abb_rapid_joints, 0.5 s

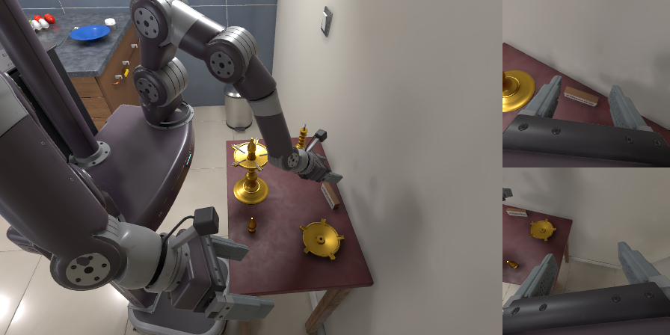R joints 30 -19 30 143 109 38 11, 366 -217 380, 74 24 -63, 51 -82 28, 94. L joints -11 16 81 61 65 -41 155, 531 229 178, 65 47 -60, 59 -81 0, 73. Torso joints 809. Base. Camera 394 -364 795, -12 66 -74, 98 19 1
T_ROB_R: MoveAbsJ [30.1,-19.0,30.5,142.9,108.5,37.6,10.7], vmax, fine, tool0;
T_ROB_R: g_MoveTo 94.0;
T_ROB_L: MoveAbsJ [-11.2,16.5,80.8,60.6,64.7,-40.7,155.1], vmax, fine, tool0;
T_ROB_L: g_MoveTo 73.5;
Set_torso [808.5];
Set_base [0.0,0.0,0.0];

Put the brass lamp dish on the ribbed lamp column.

T_ROB_R: MoveAbsJ [30.2,-18.9,30.5,142.8,108.4,37.7,10.7], vmax, fine, tool0;
T_ROB_L: MoveAbsJ [-27.3,41.3,65.9,48.9,91.0,-47.0,149.7], vmax, fine, tool0;
Set_base [-0.1,0.1,0.0];
